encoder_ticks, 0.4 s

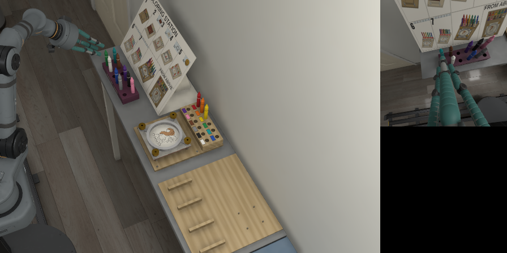R joints -58 2 20 90 -62 58 31, 555 445 987, 69 4 -72, 41 -84 35, 25. Torso joints 611. Base. Camera 299 -895 2295, 27 53 -81, 91 -41 4
1390,2075,2278,3072,1347,2705,2405,25,611,0,0,2048

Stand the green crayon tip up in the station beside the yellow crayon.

1397,2076,2287,3072,1348,2690,2412,25,611,0,0,2048
